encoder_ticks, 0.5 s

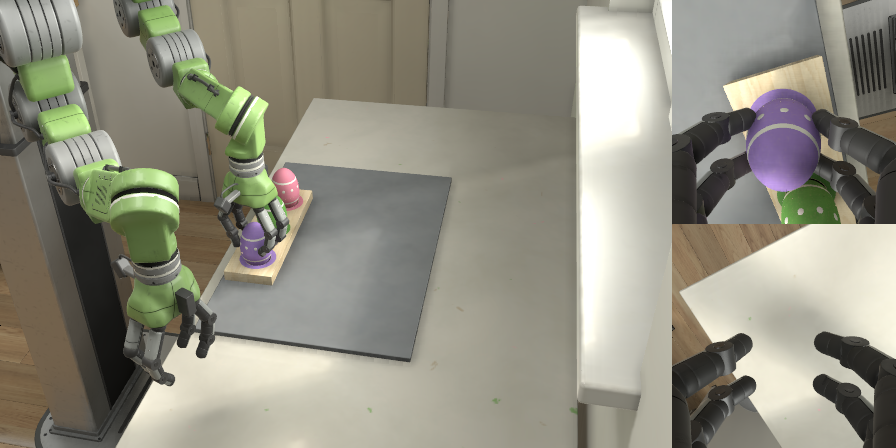R joints 45 -19 85 48 63 -152 -49, 370 -487 156, 0 0 -100, 39 92 0, 45, tips 19 -30 146, 18 30 146, -18 31 146, -18 -31 147. L joints -47 -27 89 37 42 -123 72, 349 -94 71, 0 0 -100, -95 31 0, 39, tips 19 27 145, 18 -28 146, -18 -28 146, -18 27 146. Torso joints 683. Base. Camera 800 -1234 946, -21 79 -57, 97 23 -3
2560,1834,3016,2597,2768,322,1493,45,19,-30,146,18,30,146,-18,31,146,-18,-31,147,1511,1736,3062,2471,2531,654,2865,39,19,27,145,18,-28,146,-18,-28,146,-18,27,146,683,0,0,2048

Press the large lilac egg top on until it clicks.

2560,1834,3015,2597,2768,322,1493,45,19,-31,146,18,31,146,-18,31,146,-18,-31,147,1510,1737,3065,2467,2531,654,2878,41,19,28,146,18,-29,146,-18,-29,146,-18,28,146,683,0,0,2048
